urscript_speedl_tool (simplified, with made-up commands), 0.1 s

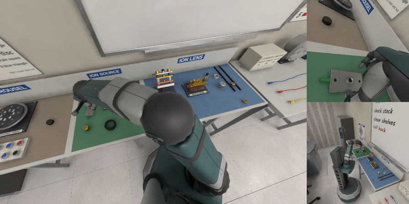R -372 514 295, -2 100 1, -86 -3 51, 40, tips 15 9 117, 15 84 118, 6 43 74. Base. Head 23 58. Camera 547, 0 85 53, 100 0 0

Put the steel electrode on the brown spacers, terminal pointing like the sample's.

speedl(in_tool([-0.002, -0.001, 0.047, 0.00, 0.00, 0.00]), a=5)
rq_move(167)
set_thumb([-0.003, 0.018, -0.018])
set_index([-0.002, -0.017, -0.030])
set_middle([0.000, 0.000, 0.000])
set_base([0.000, 0.000, 0.00])
set_head([0.00, 0.00])
